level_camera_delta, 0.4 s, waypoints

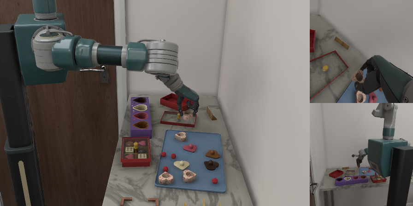R 149 624 1260, 1 100 -1, 99 -1 12, 24, tips 15 20 124, 15 73 125, 6 44 65, -10 41 58, -22 41 53. Base. Camera 716, 1 42 91, 100 -1 0

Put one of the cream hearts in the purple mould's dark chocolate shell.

R434500576500471500485t500507499i501493499m500500499r499500500l500500500 B500500500
